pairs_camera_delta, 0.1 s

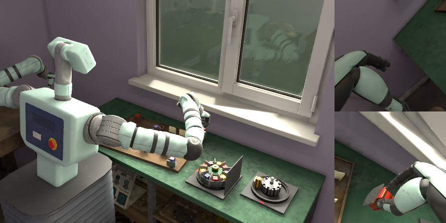R 171 80 1653, -2 87 49, 85 -24 46, 8, tips 14 25 104, 14 54 105, 5 38 52. L -612 -121 1866, -2 87 49, -58 39 -71, 81, tips 13 10 103, 18 -89 104, 3 -90 105. Base. Camera 1782, 1 -87 -49

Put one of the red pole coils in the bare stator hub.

R: position x=+41 y=+19 z=-33 rotation rx=-0.5 ry=+1.4 rz=+0.6 grip=-8 thumb thumb_x=+3 thumb_y=+25 thumb_z=-11 index index_x=+4 index_y=-25 index_z=-12 middle middle_x=+0 middle_y=+0 middle_z=+0 | L: position x=+0 y=+0 z=+0 rotation rx=+0.0 ry=+0.0 rz=+0.1
